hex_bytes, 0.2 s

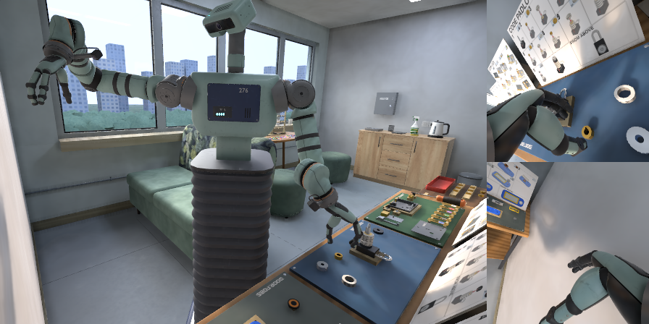R -472 23 645, 0 100 0, -3 0 -100, 81, tips 13 -10 103, 18 89 104, 3 90 105. L 279 368 601, -1 100 -1, -99 -1 13, 44, tips 12 -11 104, 20 -68 105, 6 -68 105. Base. Camera 421, 1 25 97, 100 -4 0

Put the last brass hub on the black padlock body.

8028027FE8008008000008008008008008008008008008007FB8108597F17EC771734800800800800800800800800800800800800
